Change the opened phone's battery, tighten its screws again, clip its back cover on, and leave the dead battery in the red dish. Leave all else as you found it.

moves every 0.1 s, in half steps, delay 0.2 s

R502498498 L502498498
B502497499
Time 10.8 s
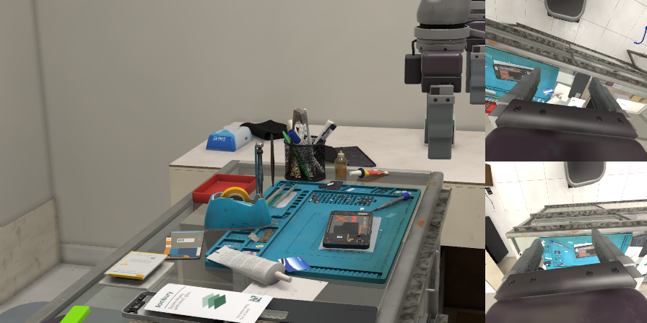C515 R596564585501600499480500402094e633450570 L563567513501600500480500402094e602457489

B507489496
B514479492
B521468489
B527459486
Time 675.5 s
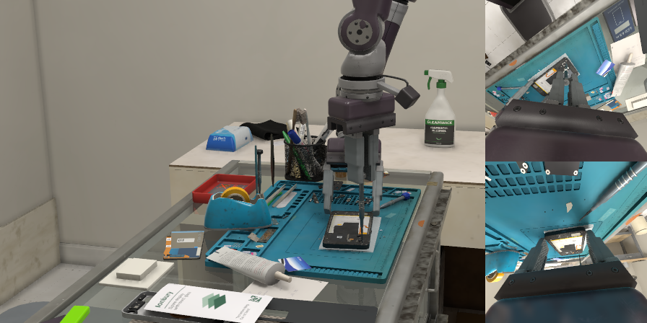C515 R544614588488580441598500480074e582506622 L544589553501600500405501469014e567467546

L504500498500616502500
L504500500500616502500
L502500500500616500500
L502500500500614500500
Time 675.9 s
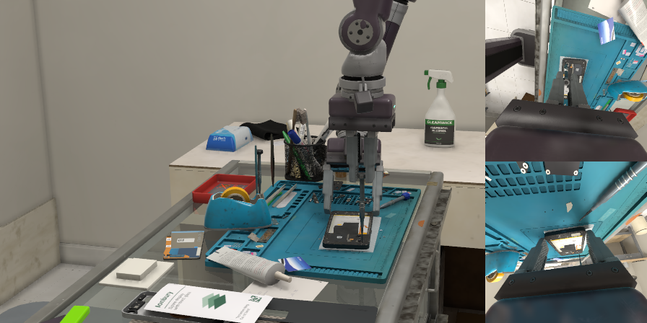C515 R544614588488580441598500480074e582506622 L544589553501600500414500550014e567467546

L502500498500606500500
L504496498500568502500
L502492498500520500500
L502492500500458500500
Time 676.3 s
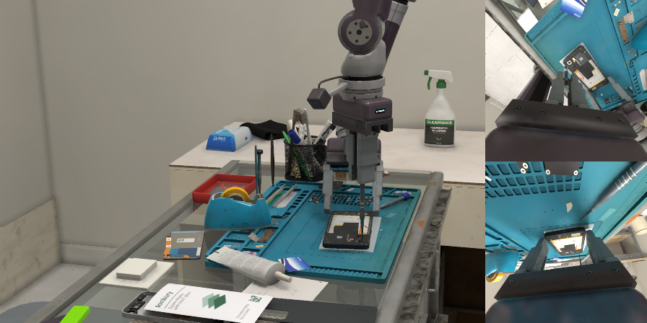C515 R544614588488580441598500480074e582506622 L544589553501600500466500594014e567466546

L502494500500410500500
L502498500500388500500
L502498500500388500500
L502498500498386500500
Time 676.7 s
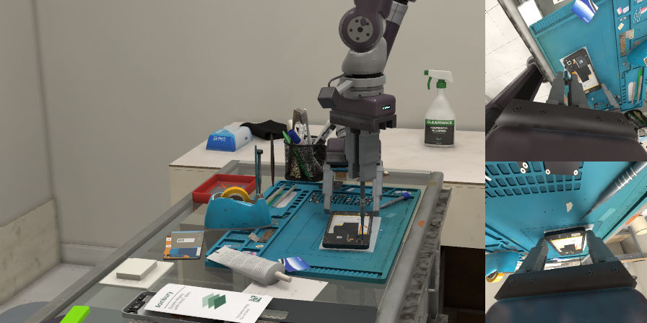C515 R544614588488580441598500480074e582506622 L544588553501600500424500565014e568466546

L502498500498386500500
L502498500500386500500
L502498500500386500500
L502498500500384500500
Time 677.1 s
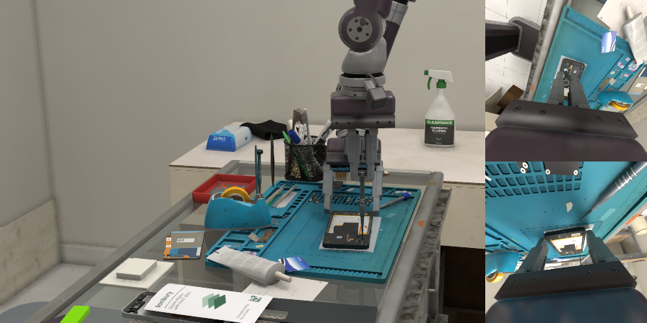C515 R544614588488580441598500480074e582506622 L544588553501600500401501489014e568466546

L502498500500386500500
L502498500500384500500
L502498500500384500500
L502498500500386500500
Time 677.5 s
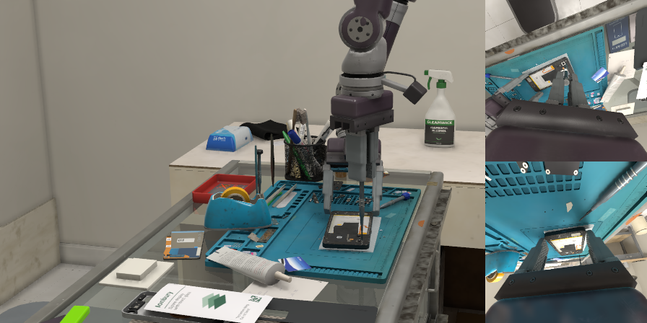C515 R544614588488580441598500480074e582506622 L544588553501600500442500419014e568466546

L502498500500386500500
L502498500500384500500
L502498500500384500500
L504500500500384500500
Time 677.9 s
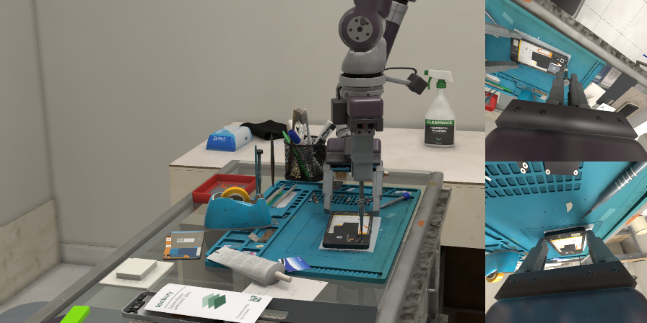C515 R544614588488580441598500480074e582506622 L544588553501600500521500402014e568466546

L504500500500386500500
L504498500500386500500
L502498500500384500500
L502498500500384500500
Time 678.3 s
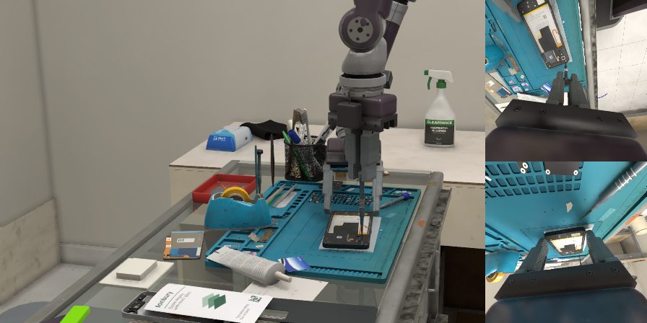C515 R544614588488580441598500480074e582506622 L544588553501600500586499450014e567466546

L502498500500386500500
L504498500500386500500
L504498500498386500500
L502498500498384500500
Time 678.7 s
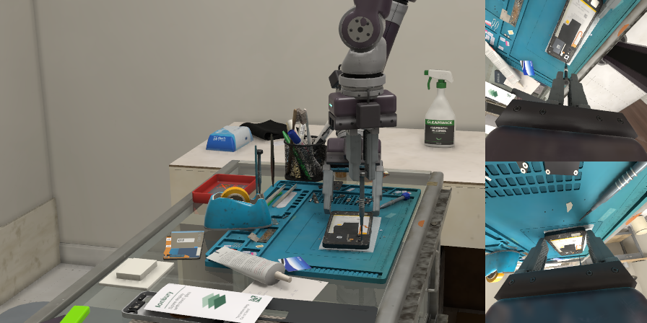C515 R544614588488580441598500480074e582506622 L544588553501600501595499530014e567466546

L502498500500392500500
L502500500500432500500
L504500500500474500500
hold
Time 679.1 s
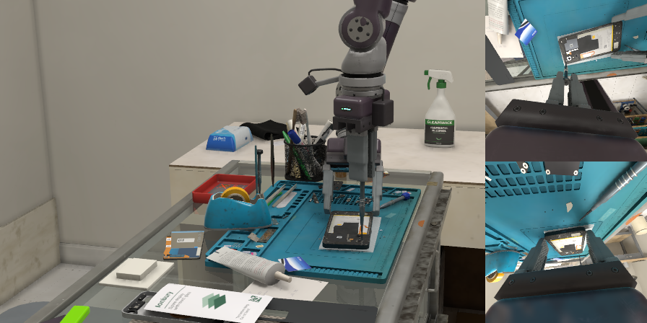C515 R544614588488580441598500480074e582506622 L544588553501600500553499585014e567466546

hold
L502500500
hold
hold
L502498500500498500500
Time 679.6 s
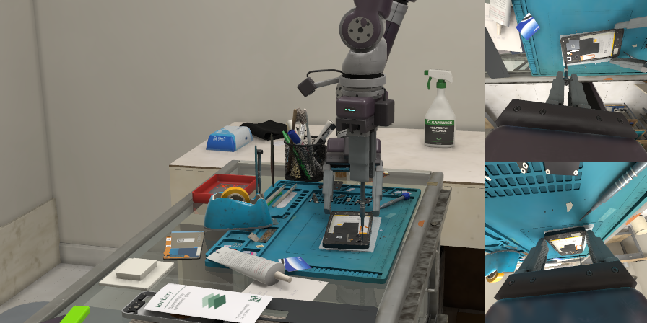C515 R544614588488580441598500480074e582506622 L544588553501600500551499586014e567466546

hold
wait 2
L502500500
L502502500
L502502500
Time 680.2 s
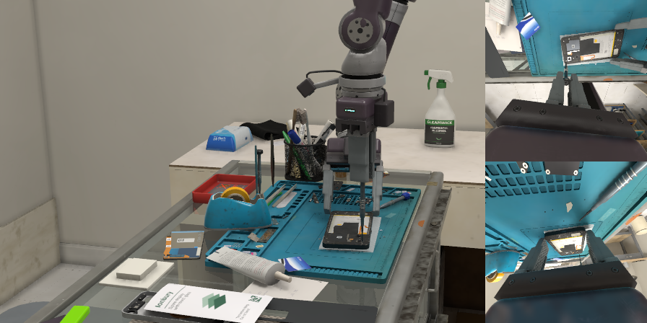C515 R544614588488580441598500480074e582506622 L544589553501600500550499586014e567466546

hold
L502500500
hold
hold
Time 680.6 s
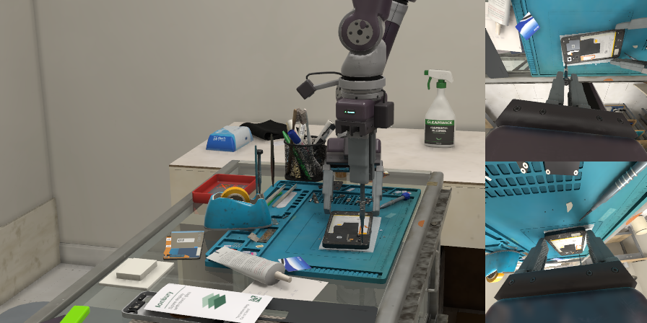C515 R544614588488580441598500480074e582506622 L544589553501600500550499586014e566466546

hold
L502500500500508500500
L502500500500546500500
L502500500500588502500
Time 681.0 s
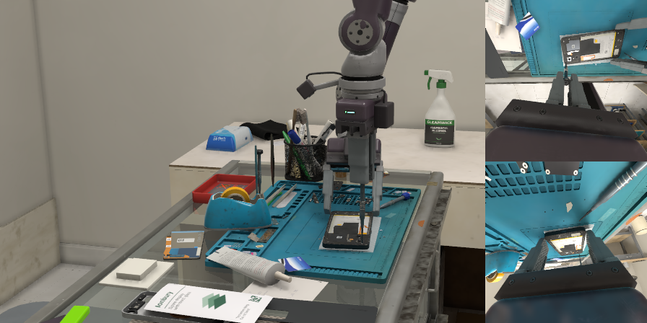C515 R544614588488580441598500480074e582506622 L544589553501600500552499585014e566466546

L502500500500610502500
L504500500500616500500
L502500500500616500500
L502500500500616500500
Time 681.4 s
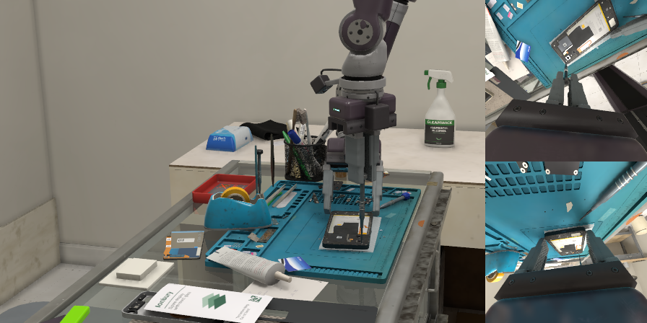C515 R544614588488580441598500480074e582506622 L544589553501600500595500530014e567466547

L502500500500616500500
L502500500500616500500
L502500500500614500500
L502500500500614500500
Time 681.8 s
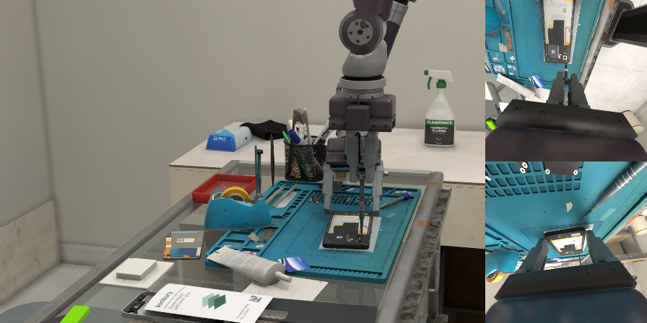C515 R544614587488580441598500480074e582506622 L544589553500600500586500449014e567466547

L502500498500616500500
L502500498500616500500
L502500500500614500500
L502500500500614500500
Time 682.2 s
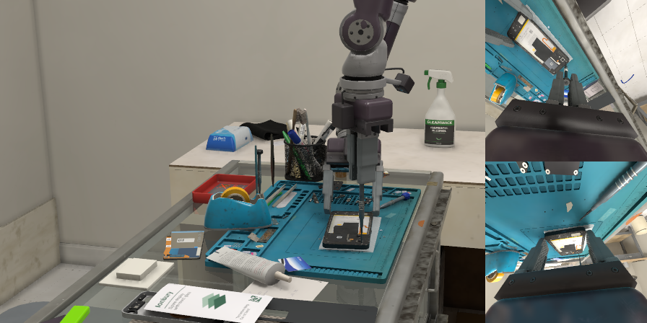C515 R544614587488580441598500480074e582506622 L544589553500600501520500402014e567466546

L502500500500614500500
L502500500500614500500
L502500500500616500500
L502500500500616500500
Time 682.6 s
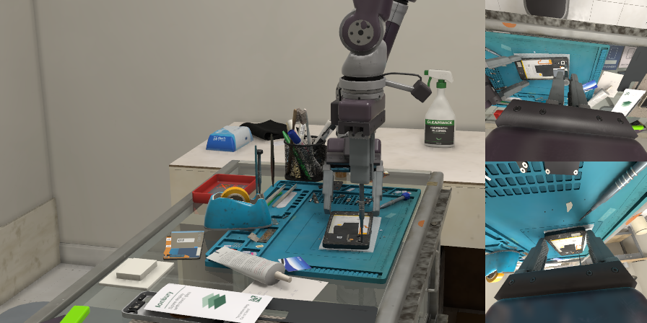C515 R544614587488580441598500480074e582506622 L544589553501600501442501419014e567466546

L502500500500614502500
L502500500500614502500
L502500500500616500500
L502500500500616500500
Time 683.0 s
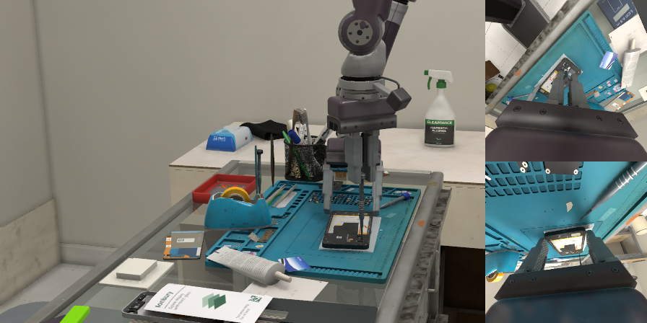C515 R544614587488580441598500480074e582506622 L544589553501600501401501489014e567467546

L504500500500614502500
L504500500500614502500
L502500500500614500500
L502500500500608500500
